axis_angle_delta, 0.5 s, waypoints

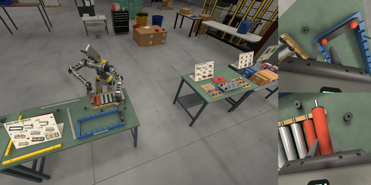R 460 132 94, 29 23 -93, 62 -78 0, 37. L 496 572 156, 1 0 -100, 100 -7 1, 34. Base. Camera 1255 1073 1314, -67 -22 -71, -35 94 3

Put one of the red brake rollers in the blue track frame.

right position: 0.0 0.0 0.1; rotation: 0.47 -0.86 0.19 0.1; gripper: 2.7
left position: -0.1 0.0 0.0
base: -0.2 0.0 3.9
